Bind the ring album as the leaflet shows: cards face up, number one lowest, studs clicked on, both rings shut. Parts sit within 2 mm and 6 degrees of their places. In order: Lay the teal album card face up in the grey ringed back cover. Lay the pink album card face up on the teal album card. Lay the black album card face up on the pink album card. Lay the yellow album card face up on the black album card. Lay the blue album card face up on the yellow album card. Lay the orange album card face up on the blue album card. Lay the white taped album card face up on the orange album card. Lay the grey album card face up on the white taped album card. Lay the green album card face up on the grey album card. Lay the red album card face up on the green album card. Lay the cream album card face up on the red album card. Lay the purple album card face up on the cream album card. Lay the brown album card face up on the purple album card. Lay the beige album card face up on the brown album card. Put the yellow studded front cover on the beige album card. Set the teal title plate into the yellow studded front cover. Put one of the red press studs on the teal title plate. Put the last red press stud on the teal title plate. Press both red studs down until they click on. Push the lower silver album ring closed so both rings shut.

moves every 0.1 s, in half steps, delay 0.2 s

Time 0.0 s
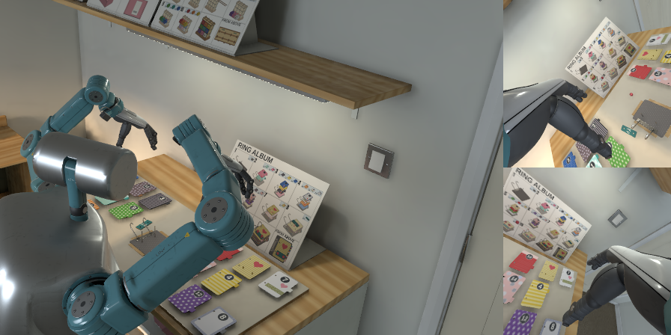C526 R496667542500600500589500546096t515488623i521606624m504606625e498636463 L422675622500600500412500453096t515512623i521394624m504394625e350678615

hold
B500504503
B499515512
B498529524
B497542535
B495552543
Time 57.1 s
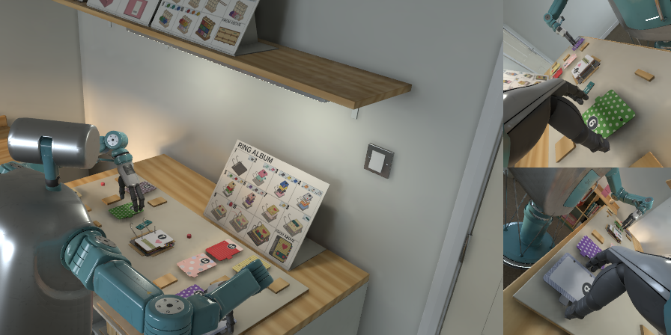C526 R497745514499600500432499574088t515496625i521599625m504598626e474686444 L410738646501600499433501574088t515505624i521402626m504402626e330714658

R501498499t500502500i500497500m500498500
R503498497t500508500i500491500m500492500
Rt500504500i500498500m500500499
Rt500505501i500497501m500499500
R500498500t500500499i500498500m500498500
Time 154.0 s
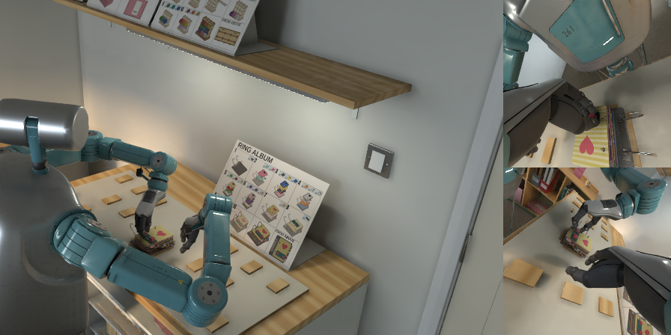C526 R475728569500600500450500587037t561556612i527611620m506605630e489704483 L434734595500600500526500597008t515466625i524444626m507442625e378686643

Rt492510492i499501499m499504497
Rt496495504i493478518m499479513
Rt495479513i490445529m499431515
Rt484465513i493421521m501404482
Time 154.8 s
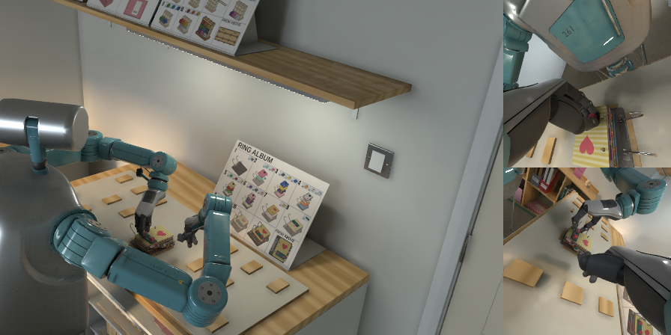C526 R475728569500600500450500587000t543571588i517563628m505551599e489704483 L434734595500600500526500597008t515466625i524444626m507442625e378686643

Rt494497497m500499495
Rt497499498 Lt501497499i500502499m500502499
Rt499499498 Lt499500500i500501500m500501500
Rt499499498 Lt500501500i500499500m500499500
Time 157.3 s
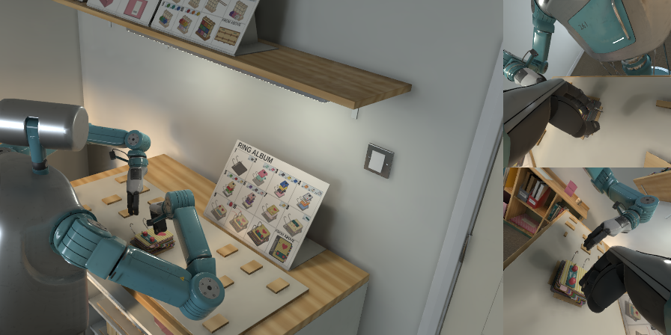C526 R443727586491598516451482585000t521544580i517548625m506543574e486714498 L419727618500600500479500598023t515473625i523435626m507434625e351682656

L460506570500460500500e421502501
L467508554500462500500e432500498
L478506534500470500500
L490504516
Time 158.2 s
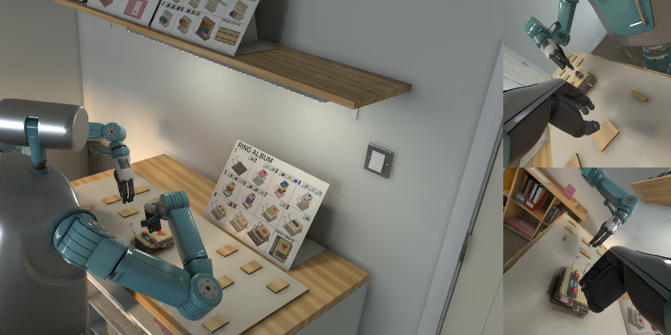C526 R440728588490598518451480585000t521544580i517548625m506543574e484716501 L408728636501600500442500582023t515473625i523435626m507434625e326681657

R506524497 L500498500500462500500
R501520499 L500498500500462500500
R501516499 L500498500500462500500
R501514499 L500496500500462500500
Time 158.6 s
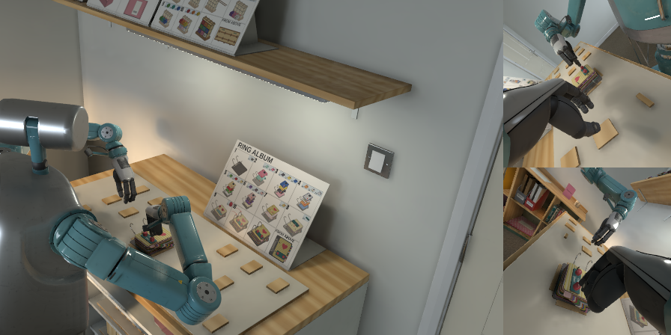C526 R441731588489598518452479585000t521544580i517548625m506543574e484718498 L408728636500600500429500570031t514476625i523430626m507430625e322681656

R503516497 L500498500500462500500
R503518497 L500498500500462500500e479488496
R503518497 L500498500500462500500
R504522499 L503500500500462500500
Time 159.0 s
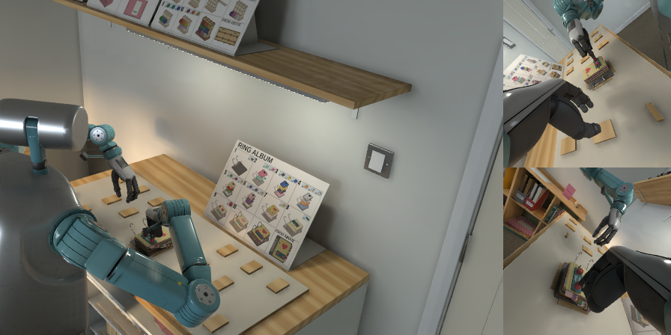C526 R441733588489598519452478585000t521544580i517548625m506543574e483718497 L408727636500600500412500548034t514478625i523429626m507428625e317680655

Ri500498499 L501502501500462500500
L501504501500462500500
R501512499 L501504501500462500500
R500502500i500499500 L501502501499462501500
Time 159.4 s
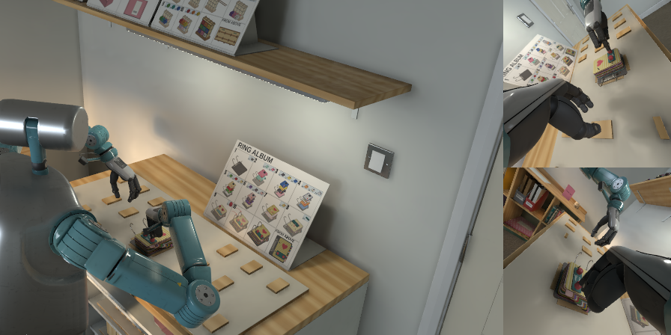C526 R441732588489597520452477584000t521544580i517549625m506543574e483719497 L408727636500600500403500523034t514478625i523429626m507428625e314678655

R499488501i500501500 L501502501499462501500
R494478506i500499500 L501502499500462500500
R472482529i500498499 L500502497500460500500
R454494547 L500502500500464500500
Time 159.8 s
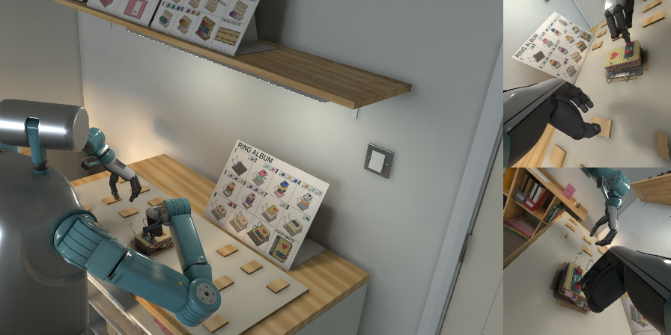C526 R441732588489598519452479585000t521544580i517549625m506543574e484718498 L408728637500600500400500495034t514478625i523429626m507428625e314678655

R464506537i500501500 L500502503500476500500
R486512514i500501500 L500500500
R499516499i500501501
R500516497
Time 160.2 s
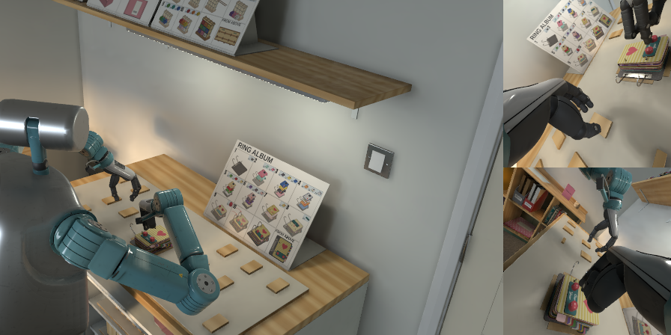C526 R435730594489598518451479585000t521544580i517547624m506543574e482719508 L408728637500600500404500472034t514478625i523429626m507428625e316679655

R501516499
R503516500i500498500
R504518499
R503520497i500499500
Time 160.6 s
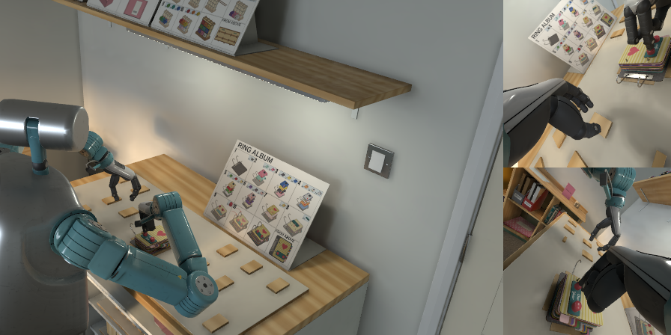C526 R434732594489598519452478585000t521544580i517548625m506543574e481720507 L408728636500600500404500471034t514478625i523429626m507428625e316678655

R504520496
R506522497
hold
R504522499
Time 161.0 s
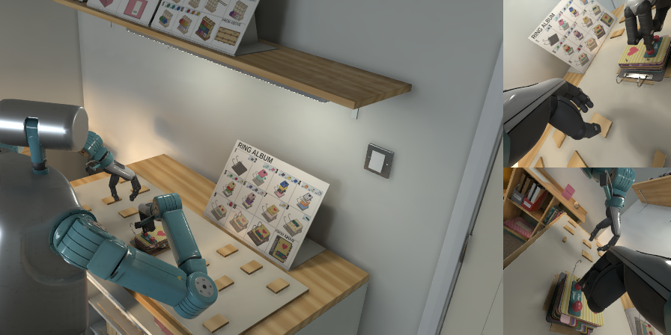C526 R434732594489597520452477584000t521544580i517548625m506543574e481720506 L408728636500600500404500471034t514478625i523429626m507428625e316678655

R503512500
R500500500
R500484500
R500470500
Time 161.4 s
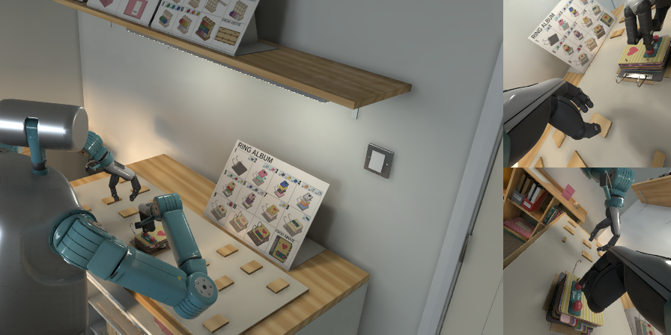C526 R434732594489597520452477585000t521544580i517549625m506543574e481720507 L408728636500600500404500471034t514478625i523429626m507428625e316679655

R499474501
hold
hold
hold
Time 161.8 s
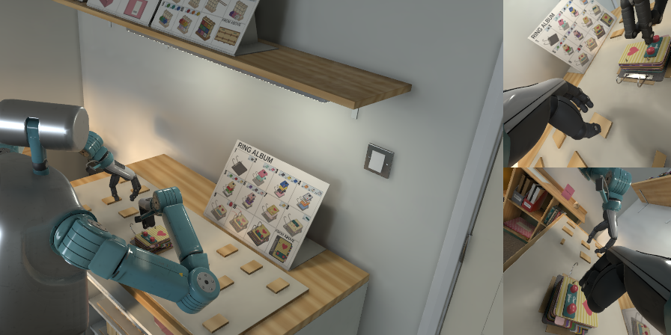C526 R434728594489598518452479585000t521544580i517547624m506543574e482718509 L408728636500600500404500471034t514478625i523429626m507428625e316679655

R503510500
R504520499499500499500
R504524499
R501520499
R501516499
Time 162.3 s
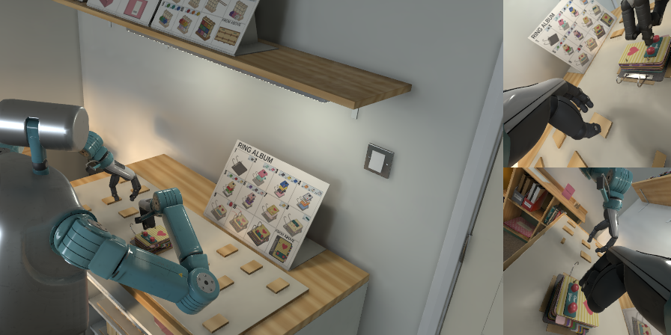C526 R435730594490598518452479585000t521544580i517547624m506543574e482719508 L408728636500600500404500471034t514478625i523429626m507428625e316679655

R501516499
R503518497
R503520497
R504522496i500501500
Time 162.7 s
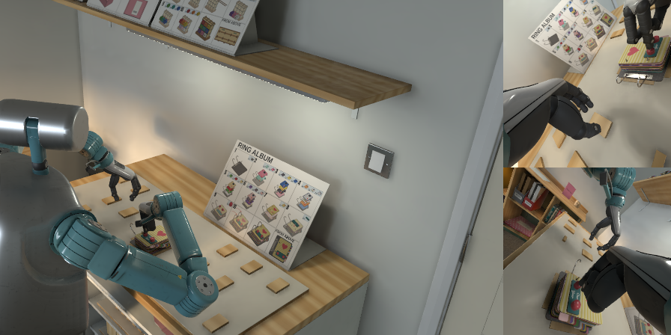C526 R435732594490598519451479585000t521544580i517547624m506543574e482720507 L408728636500600500404500471034t514478625i523429626m507428625e316678655

R504524496i499500500
Ri500499500
R501524499
hold
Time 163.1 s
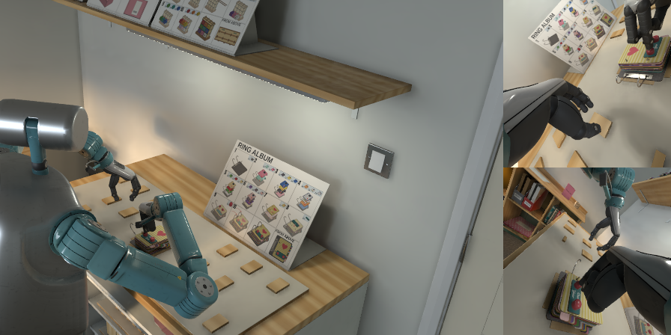C526 R435732594489597520451478585000t521544580i517549625m506543574e482720506 L408728636500600500404500471034t514478625i523429626m507428625e316678655

R501524501
R503524500
R506524497
hold
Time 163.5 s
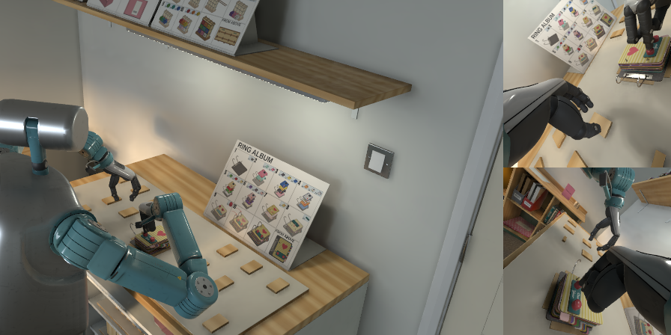C526 R435732594489597520452478585000t521544580i517548625m506543574e481720506 L408728636500600500404500471034t514478625i523429626m507428625e316679655

R503522497
R501512499
R500502500
R499490501
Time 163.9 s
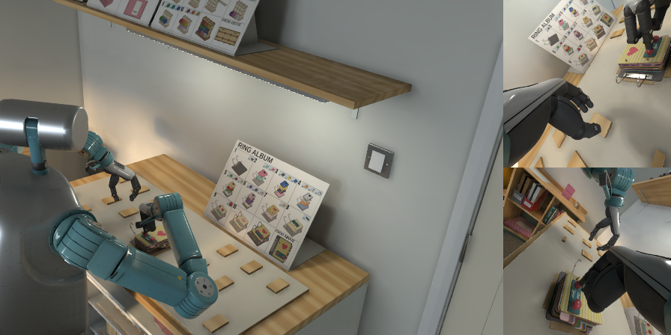C526 R435732594489597520451478585000t521544580i517548625m506543574e481720506 L408728636500600500404500471034t514478625i523429626m507428625e316679655

R503480497
R524482476
R543492456
R536506463
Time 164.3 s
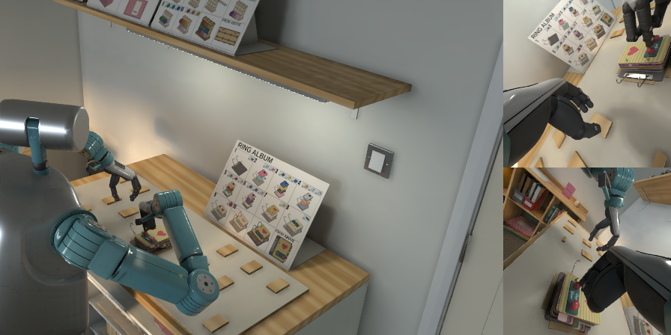C526 R435730594490598518451479585000t521544580i517548624m506543574e482719508 L408728636500600500404500471034t514478625i523429626m507428625e316679655

R515514484
R503518497
R501518499
R501516499
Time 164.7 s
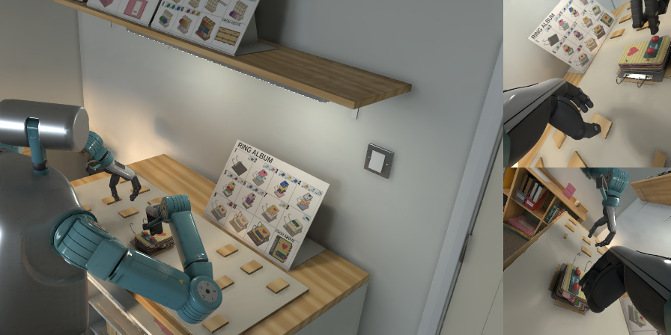C526 R441730587490598518452479585000t521544580i517548624m506543574e484717499 L408728636500600500404500471034t514478625i523429626m507428625e316678655

R501514499
R503516500
R504518499i500501500
R503520497
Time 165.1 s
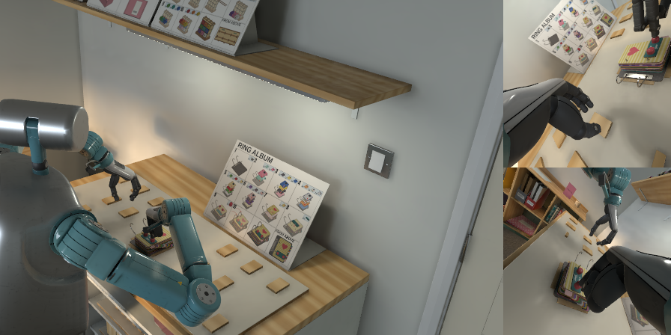C526 R442732587490598518451479585000t521544580i517547624m506543574e484718497 L408728636500600500404500471034t514478625i523429626m507428625e316678655

R504522496i500501500
R503522497i500502501
R500524497i499503501
R500522500i499502501
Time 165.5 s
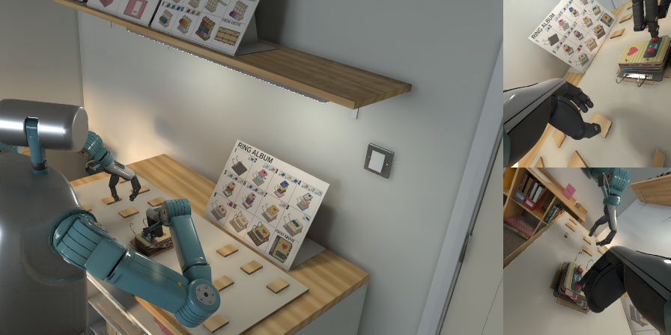C526 R442732587489597520452478585000t521544580i517549624m506543574e483718497 L408728636500600500404500471034t514478625i523429626m507428625e316678655

R501522501i500499500
R504522501
hold
R506522497
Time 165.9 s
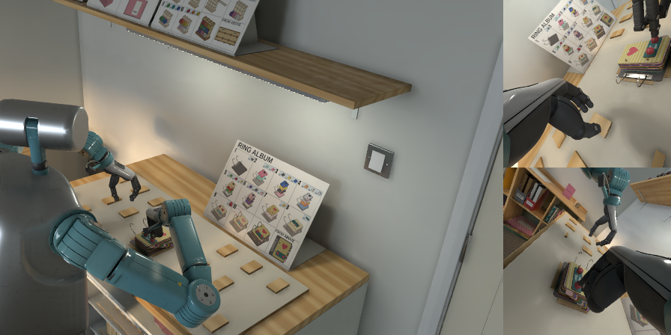C526 R442732587489598519452478585000t521544580i517548625m506543574e484718497 L408728636500600500404500471034t514478625i523429626m507428625e316679655

R503520497i500501500
R501508499
R499496501
R499480501i500502501
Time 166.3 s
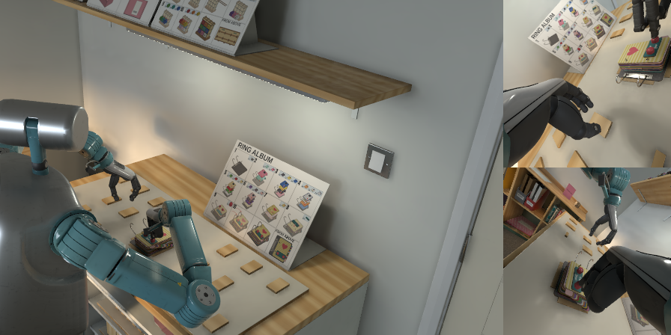C526 R442733587489598519451478585000t521544580i517548624m506543574e483718497 L408728636500600500404500471034t514478625i523429626m507428625e316679655

R499466501
R499474501i500502501
R499490501
hold
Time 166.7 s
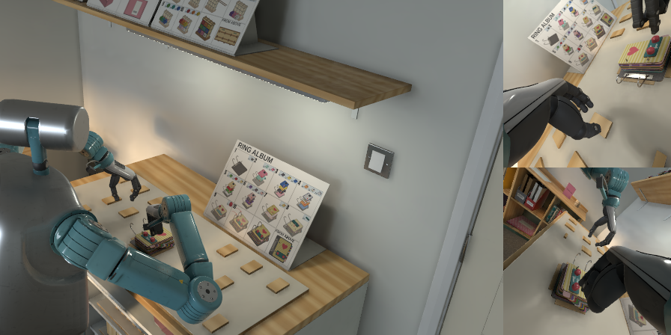C526 R442729587490598518452480585000t521544580i517548625m506543574e485717499 L408728636500600500404500471034t514478625i523429626m507428625e316679655

hold
hold
R473506527
R452512549501500501500
R461516540
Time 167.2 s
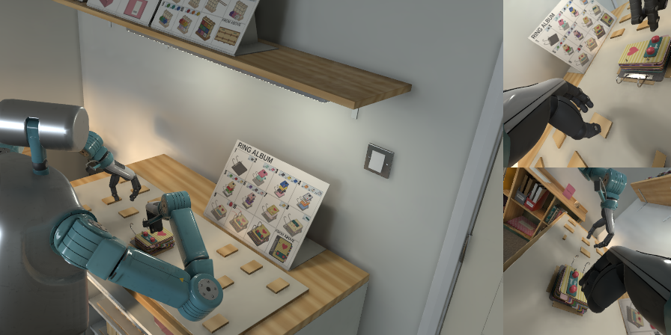C526 R441728588490598518451480585000t521544580i518548625m506543574e485716500 L408728636500600500404500471034t514478625i523429626m507428625e316678655

R487516513
R503516497
R501518496
R501516499
